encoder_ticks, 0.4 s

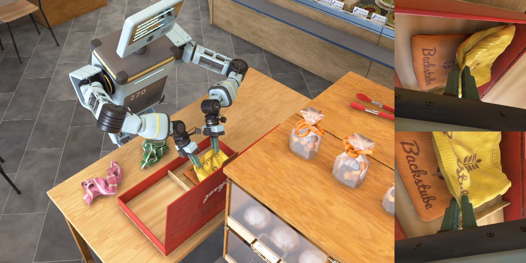R joints 131 19 -127 108 -121 47 13, 539 -52 100, 49 16 -86, 87 0 50, 8. L joints 94 36 -84 112 48 -65 -14, 533 70 100, 49 -31 -82, 86 0 51, 7. Torso joints 435. Base. Camera 1422 -820 1433, -54 47 -69, 67 74 -2
3535,2260,602,3274,677,2587,2197,8,3117,2460,1089,3327,2590,1305,1889,7,435,0,0,2048

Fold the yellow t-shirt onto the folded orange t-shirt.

3499,2264,600,3316,599,2617,2266,8,3078,2472,1072,3369,2530,1303,1928,4,435,0,0,2048
